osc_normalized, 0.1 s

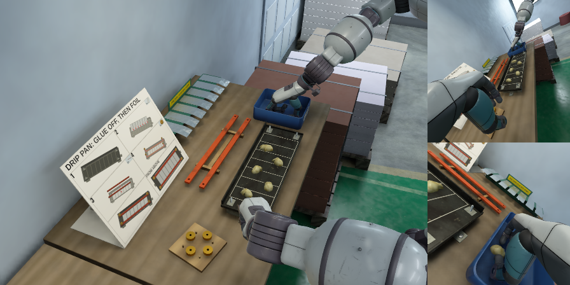R 699 -194 8, -4 -1 -100, 98 17 -4, 16, tips 24 32 133, 26 83 135, 8 55 92. L 583 517 163, 10 -14 -98, -57 81 -17, 34, tips 21 -31 153, 30 -85 155, 6 -85 154. Base. Camera 425 1113 962, 31 -71 -64, -92 -40 0

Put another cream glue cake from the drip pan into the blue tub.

[0.000, 0.000, 0.144, 0.000, 0.000, 0.000, 0.67, 0.000, 0.000, 0.000, 0.000, 0.000, 0.000, 0.000, 0.000, 0.000, 0.000, 0.000, 0.000, 0.000, 0.000, 0.000, 0.43, 0.000, 0.000, 0.000, 0.000, 0.000, 0.000, 0.000, 0.000, 0.000, 0.000, 0.000, 0.000]
